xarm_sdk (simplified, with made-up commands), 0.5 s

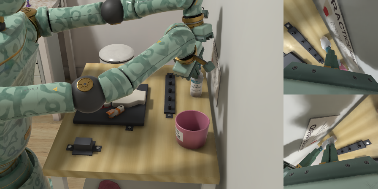R 728 80 134, 28 50 -82, -41 -71 -58, 2. L 743 155 144, 20 -17 -97, 72 -65 26, 0. Base. Camera 638 -901 725, -7 82 -57, 100 7 -2
right.set_servo_cartesian([727.7, 79.9, 133.5, -144.6, 0.2, -29.7])
right.set_gripper_position(17)
left.set_servo_cartesian([743.3, 155.0, 143.7, 165.0, -0.6, 48.0])
left.set_gripper_position(0)
base.move(0.0, 0.0, 0.0)

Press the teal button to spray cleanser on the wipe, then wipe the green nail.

right.set_servo_cartesian([727.8, 80.2, 133.1, -144.5, 0.2, -29.7])
right.set_gripper_position(9)
left.set_servo_cartesian([744.2, 155.5, 129.8, 165.1, -0.5, 48.0])
base.move(0.0, -0.1, 0.0)
